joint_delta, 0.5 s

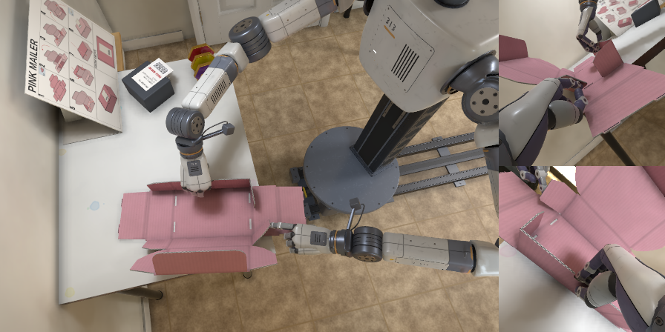R joints 68 12 -61 54 77 -69 -38, 677 -22 851, -2 -8 -100, 35 93 -8, 0, tips 9 33 123, 20 46 124, 4 45 121, -11 44 119, -28 49 109. L joints 29 64 -56 108 53 -9 13, 537 206 804, 34 -36 -87, -73 48 -49, 0, tips 33 -78 94, 29 -110 122, 6 -40 64, -10 -37 59, -22 -37 55. Torso joints 646. Camera 717 344 1761, -18 -36 -92, -87 49 -2

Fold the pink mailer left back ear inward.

R497498501490504501488500t500527489i499483491m502493495r500497498l501500499 L332306762602164159667500t500500501i500500499m500500500r500499500l500500500
